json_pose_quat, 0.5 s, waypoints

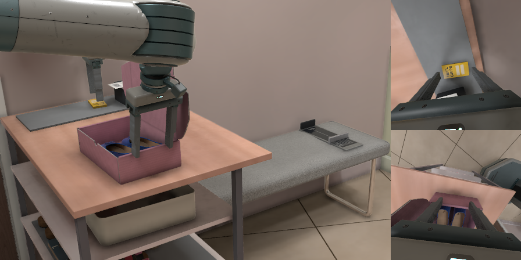R 578 17 827, -3 22 -98, -99 -15 0, 83. L 608 669 792, 0 0 -100, 5 100 0, 100. Base. Camera 178 -1142 1331, 38 85 -36, 90 -42 -5
{"right": {"position": [0.578, 0.017, 0.827], "rotation": [0.073, -0.752, 0.649, 0.083], "gripper": 0.083}, "left": {"position": [0.608, 0.669, 0.792], "rotation": [0.002, 0.025, 1.000, 0.001], "gripper": 0.100}, "base": [0.000, 0.000, 0.000]}

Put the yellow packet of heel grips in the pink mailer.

{"right": {"position": [0.578, 0.015, 0.819], "rotation": [0.068, -0.752, 0.651, 0.078], "gripper": 0.084}, "left": {"position": [0.609, 0.669, 0.764], "rotation": [-0.001, 0.030, 1.000, 0.001]}}
